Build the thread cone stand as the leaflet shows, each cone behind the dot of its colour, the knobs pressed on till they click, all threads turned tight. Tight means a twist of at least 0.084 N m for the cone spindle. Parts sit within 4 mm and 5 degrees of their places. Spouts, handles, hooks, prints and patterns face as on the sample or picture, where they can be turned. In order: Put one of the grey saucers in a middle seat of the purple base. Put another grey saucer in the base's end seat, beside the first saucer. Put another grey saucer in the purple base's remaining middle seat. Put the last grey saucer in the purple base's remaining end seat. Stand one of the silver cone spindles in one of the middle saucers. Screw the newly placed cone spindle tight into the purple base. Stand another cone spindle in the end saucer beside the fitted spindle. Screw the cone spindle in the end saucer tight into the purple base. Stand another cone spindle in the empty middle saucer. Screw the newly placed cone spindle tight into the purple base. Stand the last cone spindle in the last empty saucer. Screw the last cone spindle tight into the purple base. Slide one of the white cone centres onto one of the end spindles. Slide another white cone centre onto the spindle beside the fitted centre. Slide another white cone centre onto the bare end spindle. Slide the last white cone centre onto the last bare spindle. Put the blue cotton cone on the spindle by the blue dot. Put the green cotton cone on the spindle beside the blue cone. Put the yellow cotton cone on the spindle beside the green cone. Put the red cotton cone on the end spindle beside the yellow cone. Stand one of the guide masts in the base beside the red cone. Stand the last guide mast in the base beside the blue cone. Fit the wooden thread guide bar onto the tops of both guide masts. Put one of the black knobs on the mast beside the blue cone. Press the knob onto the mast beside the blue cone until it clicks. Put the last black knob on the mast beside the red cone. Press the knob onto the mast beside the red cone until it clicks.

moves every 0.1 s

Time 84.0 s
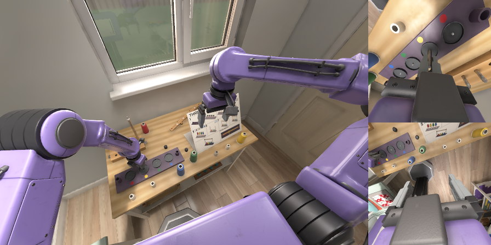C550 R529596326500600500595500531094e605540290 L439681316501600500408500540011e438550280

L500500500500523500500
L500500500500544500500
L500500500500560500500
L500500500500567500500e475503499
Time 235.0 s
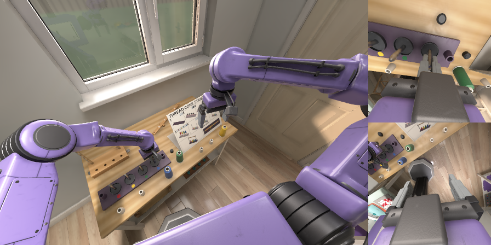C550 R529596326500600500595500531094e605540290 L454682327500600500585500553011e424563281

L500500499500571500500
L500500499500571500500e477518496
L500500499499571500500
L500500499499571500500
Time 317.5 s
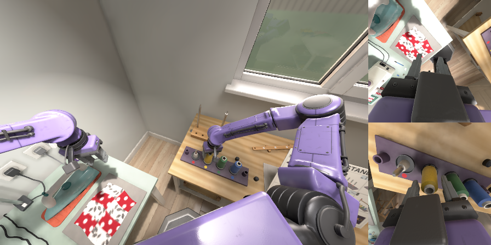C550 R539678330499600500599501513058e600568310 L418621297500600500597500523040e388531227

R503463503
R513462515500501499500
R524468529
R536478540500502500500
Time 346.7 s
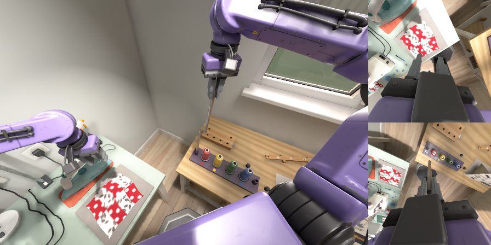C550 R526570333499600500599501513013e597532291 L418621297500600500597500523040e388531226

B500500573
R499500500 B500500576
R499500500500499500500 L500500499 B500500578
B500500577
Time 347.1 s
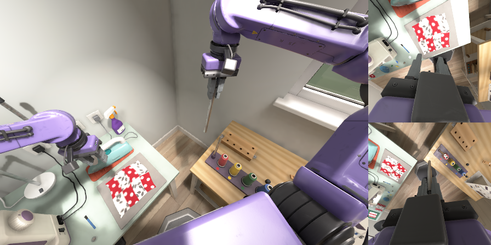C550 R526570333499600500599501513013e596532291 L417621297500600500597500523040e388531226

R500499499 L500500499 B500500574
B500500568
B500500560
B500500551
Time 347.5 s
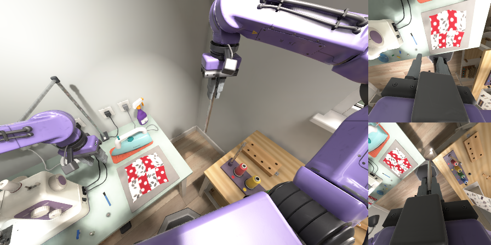C550 R526570333500600500599500514013e597532291 L418621297500600500597500523040e388531226

B500500540
L501500501 B500500528
R502500500 B500500515
R503500500500501500500 L502499501
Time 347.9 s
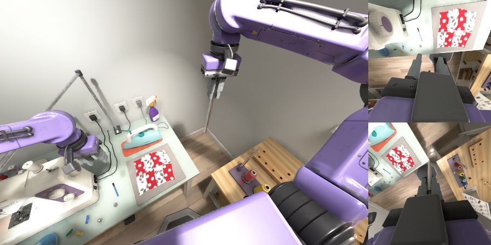C550 R526570333500600500599500514013e597532291 L418621297500600500597500523040e388531226

L502499501 B500500501
B500500502
B500500505
B500500507
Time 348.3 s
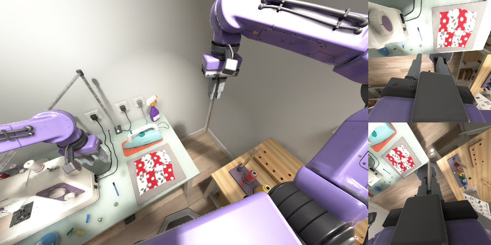C550 R526570333499600500599501513013e596532291 L418621297500600500597500523040e388531226

B500500509
B500500510
B500500511
B500500513
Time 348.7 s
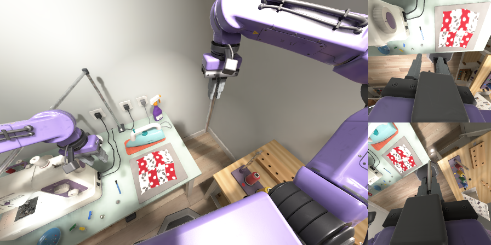C550 R526570333500600500599500513013e597532291 L418621297500600500597500523040e388531226

B500500514
B500500515
B500500516
B500500517
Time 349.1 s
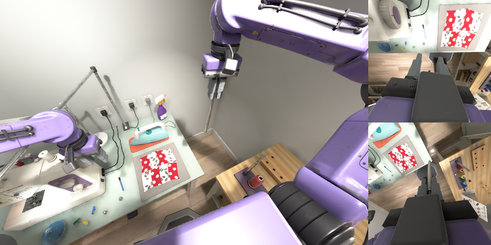C550 R526570333500600500599500513013e596532291 L418621297500600500597500523040e388531226

B500500517
B500500517
B500500518
B500500518
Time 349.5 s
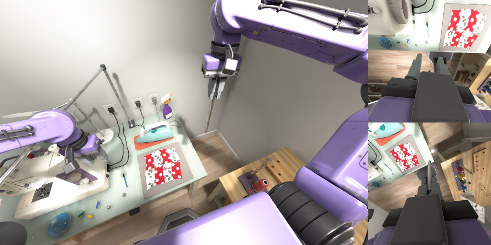C550 R526570333500600500599500513013e597532291 L418621297500600500597500523040e388531227

B500500518
B500500517
B500500517
B500500517
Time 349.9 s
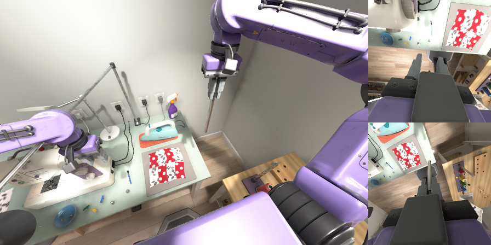C550 R526570333500600500599500513013e597532291 L418621297500600500597500523040e388531227

B500500516
B500500515
B500500514
B500500513
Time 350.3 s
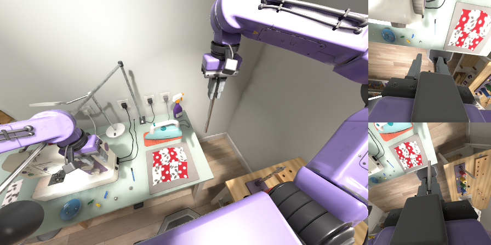C550 R526570333500600500599500513013e597532291 L418621297500600500597500523040e388531227

B500500511
B500500510
B500500508
B500500507
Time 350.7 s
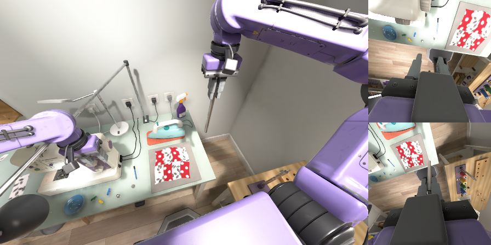C550 R526570333500600500599500513013e597532291 L418621297500600500597500523040e388531227

B500500505
B500500503
hold
B500500501
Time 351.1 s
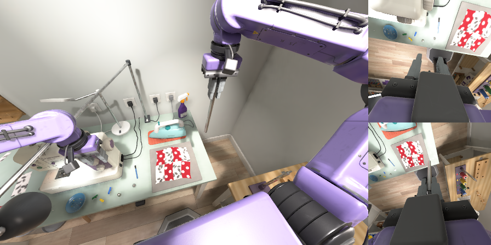C550 R526570333500600500599500513013e597532291 L418621297500600500597500523040e388531227

B500500502
B500500504
B500500505
B500500506
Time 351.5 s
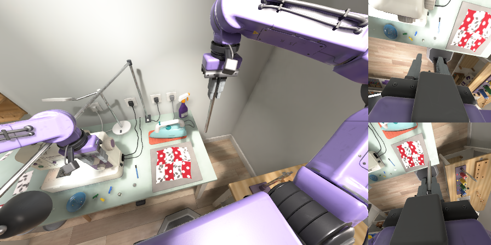C550 R526570333500600500599500513013e597532291 L418621297500600500597500523040e388531226

B500500507
B500500508
B500500509
B500500509
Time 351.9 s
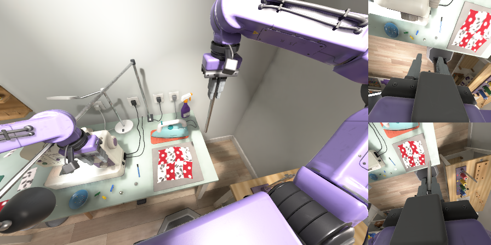C550 R526570333500600500599500513013e597532291 L418621297500600500597500523040e388531227

B500500508
B500500506
B500500505
B500500504
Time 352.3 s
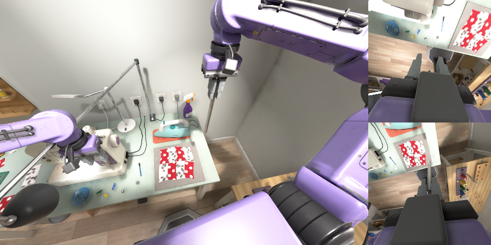C550 R526570333500600500599500513013e597532291 L418621297500600500597500523040e388531227

B500500503
hold
hold
hold
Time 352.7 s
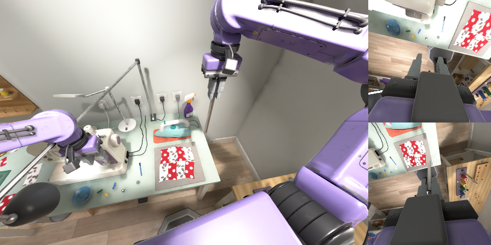C550 R526570333500600500599500513013e597532291 L418621297499600500597501523040e388531227

L500500500500500500500
hold
L500500500
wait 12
L501500500
L506499500
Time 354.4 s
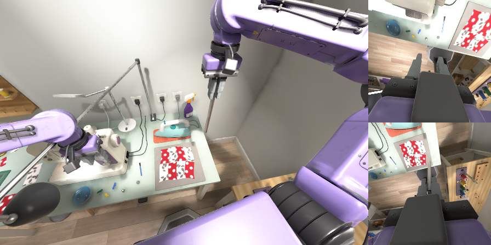C550 R526570333500600500599500513013e597532291 L418621297499600500597501523040e388531227

L515499501
L529497502
L542496504
L552495505e524487523
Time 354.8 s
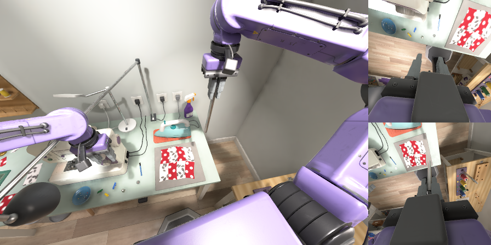C550 R526570333500600500599500513013e597532291 L428620298499600500597501523040e393528231

L556495505e526488525
L556496504500500499500
L553496504
L543497503
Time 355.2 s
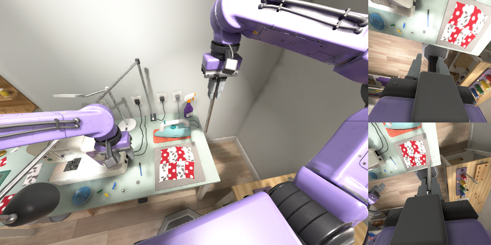C550 R526570333500600500599500513013e597532291 L446618300499600500597501523040e402523239

L532497503
L518498502
L508499501
hold
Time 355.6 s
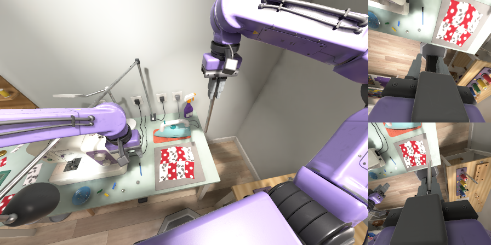C550 R526570333500600500599500513013e597532291 L452618301499600500597501523040e407522243

hold
hold
hold
B497500500
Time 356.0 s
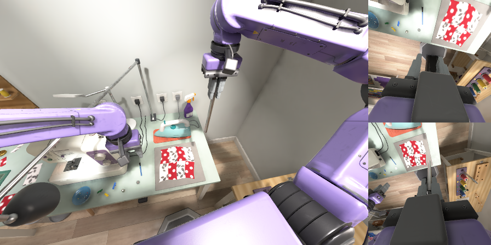C550 R526570333500600500599500513013e597532291 L452618301500600500597500523040e407522243

B488500500
B474500500
B461500500
B450500500
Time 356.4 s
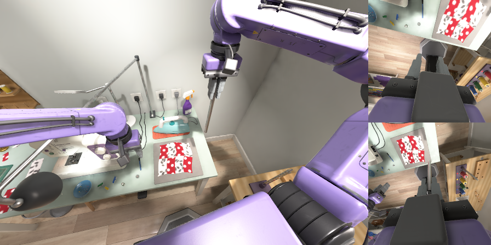C550 R526570333500600499599500513013e596532292 L453618300500600499597500523040e407522244

B442500500
B437500500
B436500500
B439500500
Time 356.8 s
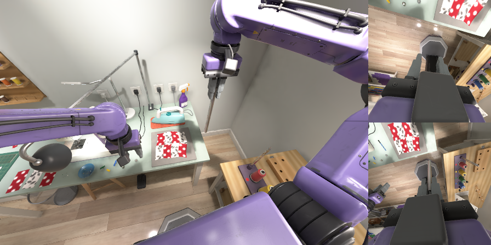C550 R526570333500600500599500513013e596532294 L452618301500600500597500523040e406522246

B444500500
B452500500
B462500500
B475500500
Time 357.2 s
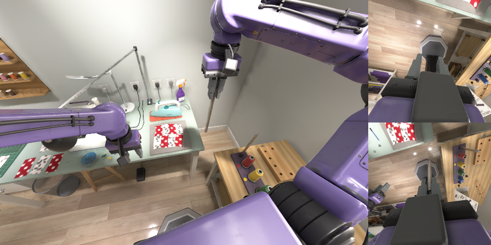C550 R526570333499600500599500513013e596532293 L452617301499600500597500523040e407522246

hold
B499500496
B501500489
B500500480
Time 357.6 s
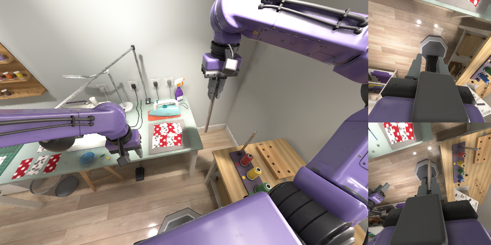C550 R526570333500600500599500513013e597532290 L453618300500600500597500523040e408522241

B500500472
B500500463
R503499498 L502499498 B500500456
R501500501 L501500501 B500500449
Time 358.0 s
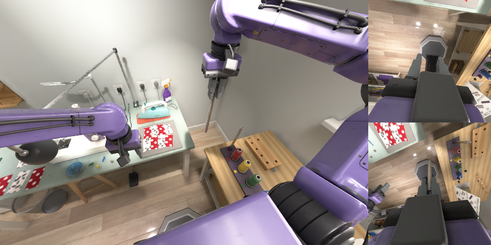C550 R526570333500600500599500513013e595532293 L452618301500600500597500523040e407522241

B500500443
B500500437
B500500431
R502499498 B500500426
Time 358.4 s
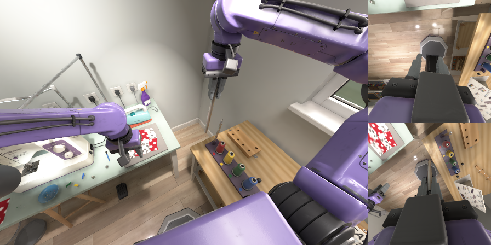C550 R526570333500600500599500513013e595532293 L453618301500600500597500523040e407522240

B500500423
B500500420
B500500418
L500500500 B500500416
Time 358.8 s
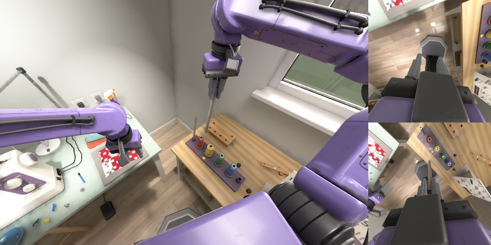C550 R527570333500600500599500513013e595532293 L453618301500600500597500523040e407522240

B500500415
B500500415
B500500417
B500500420
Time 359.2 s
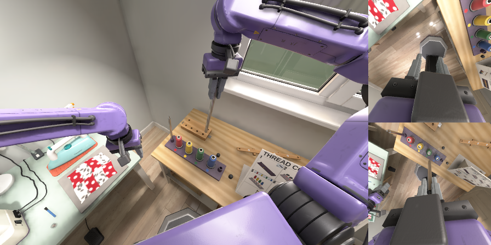C550 R526570333499600500599501513013e595532293 L453618301500600500597500523040e407522240

B500500422
B500500426
B500500430
B500500436
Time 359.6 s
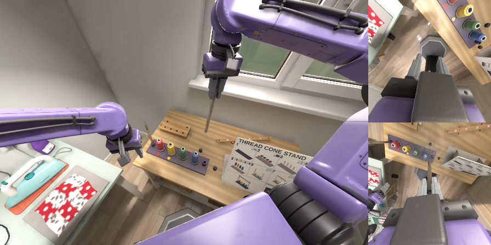C550 R526570333500600500599501513013e595532293 L453618301500600500597500523040e407522240

B500500442
B500500449
B500500456
L499500499 B500500463
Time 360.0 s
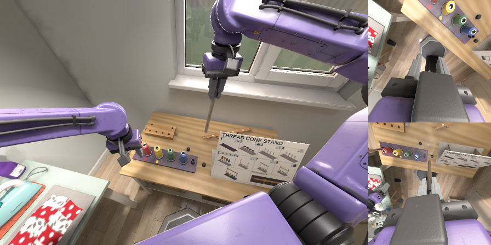C550 R526570333499600500599501513013e596532292 L453618301500600500597500523040e407522242

B500500471
B500500479
R498499500 B500500488
L498500499
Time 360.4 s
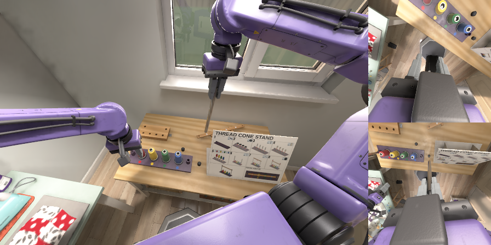C550 R526570333499600500599501513013e597532291 L453618301499600500597501523040e407522243

hold
hold
hold
hold
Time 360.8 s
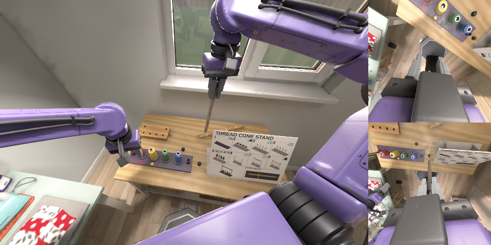C550 R526570333500600500599500513013e597532291 L452618300500600500597500523040e408522243

R495500498
R488500496
R477499493
R471499492500501500500
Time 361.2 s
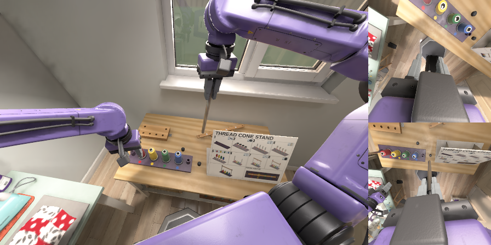C550 R521570332500600500599500513013e594530291 L452618300500600500597500523040e407522242

R474499493
R481501495
R485508495e492499506
R486519496e494503509
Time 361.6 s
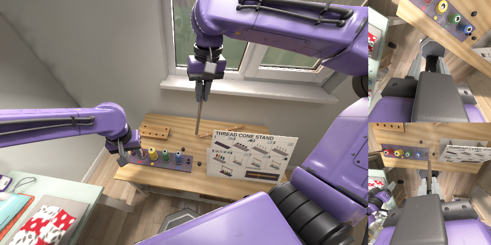C550 R515571330500600500599500512013e589528292 L452618300500600500597500523040e408522243

R488536496500501500500e497509513
R490551497e501514515
R493561498e503518517
R494566498e502520519
